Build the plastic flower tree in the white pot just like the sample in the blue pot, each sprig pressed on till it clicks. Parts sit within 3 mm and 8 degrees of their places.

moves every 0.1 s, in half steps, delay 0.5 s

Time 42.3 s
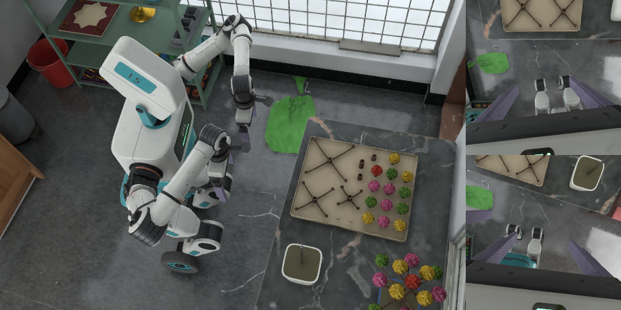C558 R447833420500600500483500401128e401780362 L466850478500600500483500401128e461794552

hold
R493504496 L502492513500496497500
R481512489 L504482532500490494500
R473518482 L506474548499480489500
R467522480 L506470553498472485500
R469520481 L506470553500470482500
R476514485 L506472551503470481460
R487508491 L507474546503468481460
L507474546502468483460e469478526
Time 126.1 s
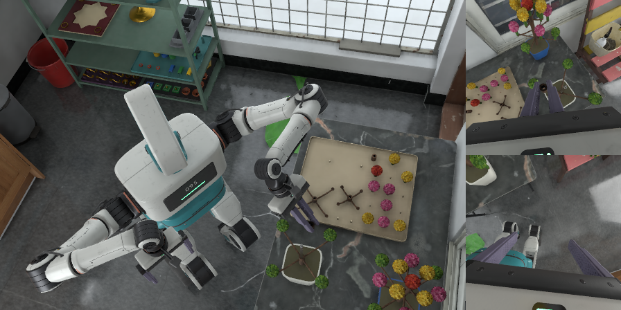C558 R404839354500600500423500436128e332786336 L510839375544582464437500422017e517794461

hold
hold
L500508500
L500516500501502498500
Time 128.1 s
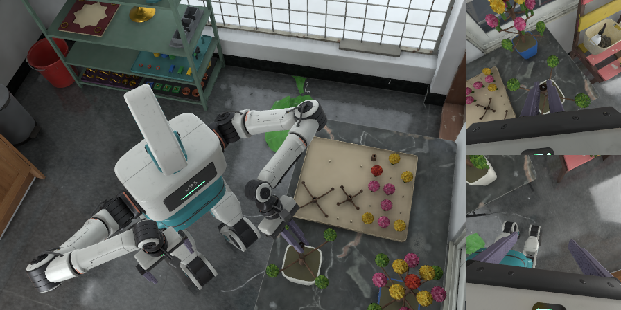C558 R404839354500600500423500436128e332786336 L504856367544582464436501423017e518800453

L500522500500500500515
hold
L500502500
hold
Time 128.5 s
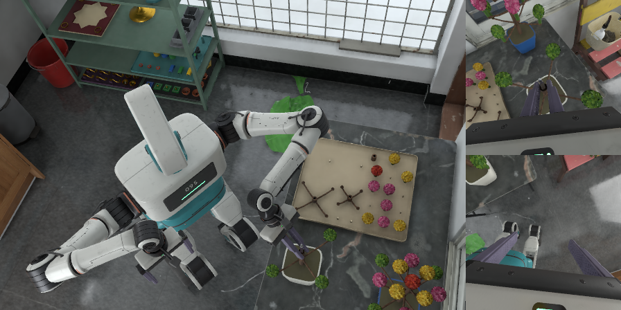C558 R404839354500600500423500436128e332786336 L504871367544582464436501423017e519805451

hold
hold
L489480509
L476458521
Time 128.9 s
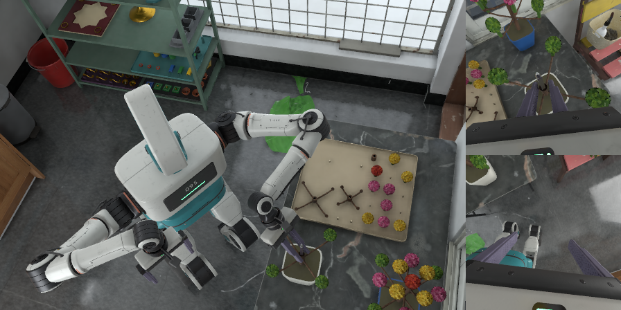C558 R404839354500600500423500436128e332786336 L504874367544582464436501423032e520807450

L462436531
L462430541
L483446562503496503500
L511474584505492504500
L533502596505488507500e517510587
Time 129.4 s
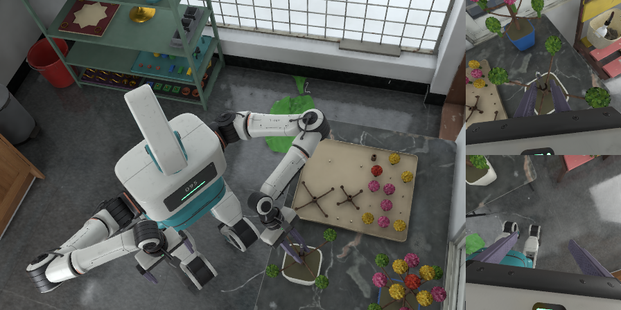C558 R404839353500600500423500436128e332786336 L503871368544582464436501423032e519804451

L543522596506484508500e518522595
L545538595509482511500
L543546593509480511500
L542552589508480512500
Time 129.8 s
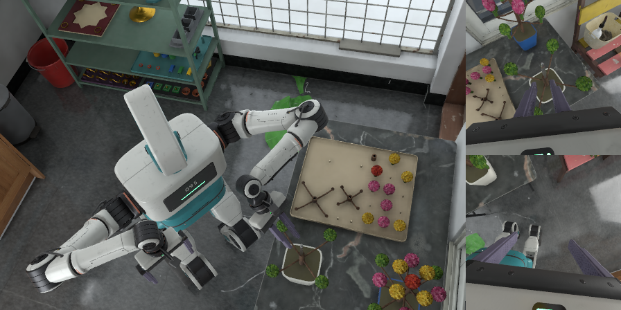C558 R404839353500600500423500436128e332786336 L497858380544582465437500422032e519800461

L541558586508480512500
L540564582506480511500
L538568578506480511500
L536572571506482511500
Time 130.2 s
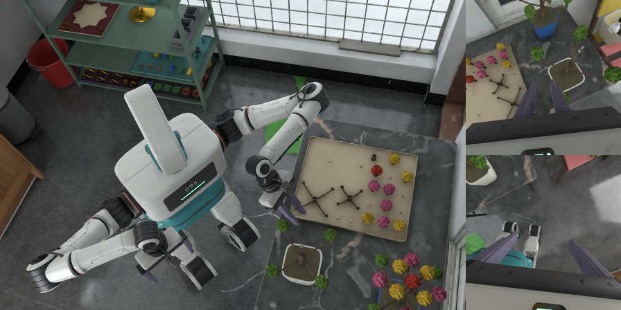C558 R404839354500600500423500436128e332786336 L506864401542587474447500415032e522807482

L533576566503486508500
L528578556502490504500
L521574542502494501500
L512560523502498501500
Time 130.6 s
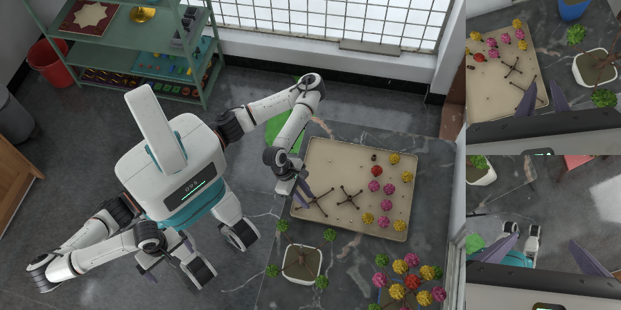C558 R404839354500600500423500436128e332786336 L515877419537591483460499408032e520821501

L503544508
L500522500
hold
L500500500
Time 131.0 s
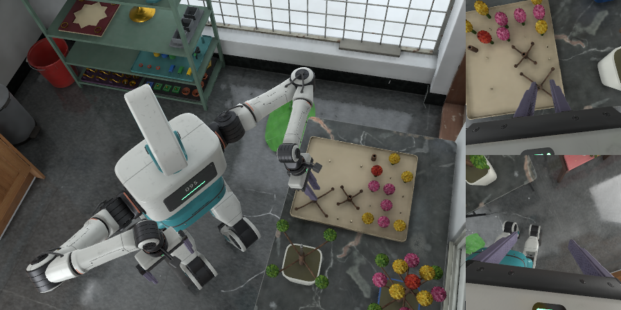C558 R404839354500600500423500436128e332786336 L522894433533594489469500405032e514830515

L500500500
L500502500
L500514500
L500530500
